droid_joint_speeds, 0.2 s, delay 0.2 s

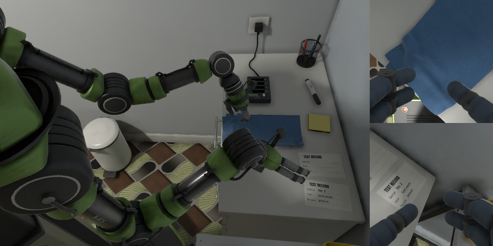R joints 15 -2 123 10 -86 68, 543 -397 753, 52 -63 -58, -27 -77 58, 27, tips 0 -23 145, 12 21 146, -12 21 147. L joints -27 32 69 32 -80 108, 621 -102 659, 15 3 -99, -10 -99 -5, 33, tips 0 25 145, 12 -25 147, -12 -25 147. Torso joints 739. Camera 147 -516 1480, 30 51 -81, 77 -62 -11

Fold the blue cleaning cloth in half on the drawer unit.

[0.00, 0.00, 0.00, 0.00, 0.00, 0.00, 0.79, 0.000, 0.000, 0.000, 0.000, 0.000, 0.000, 0.000, 0.000, 0.000, 0.02, -0.01, 0.03, -0.22, 0.24, 0.60, 0.70, 0.000, 0.005, 0.000, 0.000, -0.009, 0.000, 0.000, -0.009, 0.000, 0.000]
